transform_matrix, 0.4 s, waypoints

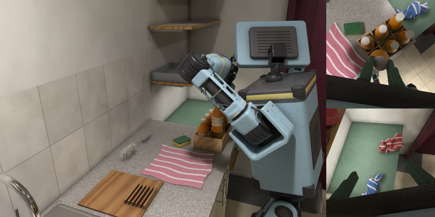R 407 -550 1284, 35 -50 -79, -82 -58 0, 110. L 315 -38 1189, 28 -21 -94, -61 -80 0, 29. Base. Camera -213 1161 1659, 56 -75 -36, -81 -59 -2
right matrix: 0.458 -0.816 0.353 0.407 -0.644 -0.578 -0.501 -0.550 0.613 0.002 -0.790 1.284; gripper: 0.110
left matrix: 0.746 -0.605 0.278 0.315 -0.569 -0.796 -0.207 -0.038 0.346 -0.004 -0.938 1.189; gripper: 0.029
base: 0.000 0.000 0.000

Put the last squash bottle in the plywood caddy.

right matrix: 0.459 -0.815 0.355 0.407 -0.644 -0.580 -0.499 -0.550 0.612 0.000 -0.791 1.284
left matrix: 0.746 -0.605 0.278 0.312 -0.568 -0.796 -0.207 -0.036 0.347 -0.003 -0.938 1.135; gripper: 0.000
